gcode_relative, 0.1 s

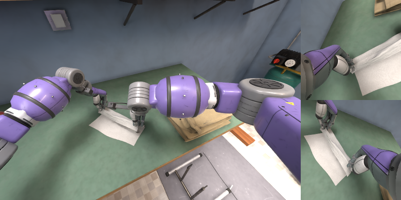R 497 29 68, -20 11 -97, 98 -6 -21, 0, tips 15 49 121, 21 54 126, 3 54 126, -13 48 122. L 625 209 52, -20 11 -97, -84 49 23, 0, tips 17 -44 123, 22 -58 126, 4 -58 125, -12 -53 121. Base. Head -5 42. Camera 177 -7 498, 74 -6 -67, -9 -100 0

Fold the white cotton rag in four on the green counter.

T1 G91 G1 X-2.4 Y2.0 Z-4.9 A-0.1 B-0.6 C0.0 S0.0
T2 G91 G1 X-2.4 Y1.2 Z-2.3 A0.0 B0.0 C0.0 S0.2
